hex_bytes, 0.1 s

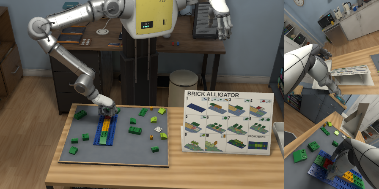R -176 1178 1444, 0 100 0, 100 0 -10, 8, tips 17 33 122, 18 69 123, 7 47 80, -11 44 71. L 325 670 1412, 0 100 0, -36 0 93, 104, tips 9 10 133, 25 -112 135, 6 -113 135, -11 -113 131. Base. Camera 1222, 0 58 81, 100 -1 0

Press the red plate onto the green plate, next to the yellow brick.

802801808800800800F8F8008008008017F3800800800800800800800800800800800800800000800800800800800800800800800800800800800800800
